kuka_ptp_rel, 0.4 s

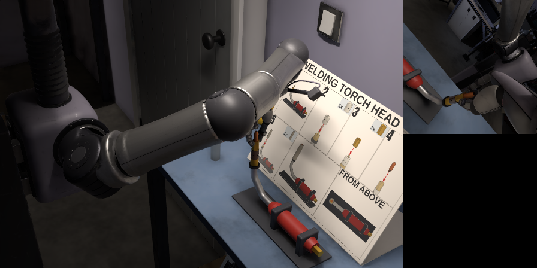R joints 128 36 54 83 142 114 36, 430 -173 174, 1 0 -100, -100 -4 -1, 2, tips 12 29 104, 15 50 105, 5 38 53, -8 35 48. Torso joints 765. Base. Camera -160 -968 894, 40 71 -58, 87 -50 -1

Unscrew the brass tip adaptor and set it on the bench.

PTP_REL {A1 15.95, A2 -7.05, A3 -13.12, A4 17.10, A5 -14.77, A6 -12.86, A7 -45.28}
GRIP(0.0)
SET_index({index_x -1.1, index_y 1.3, index_z 0.8})
SET_ring({ring_x 0.0, ring_y 1.0, ring_z -1.2})
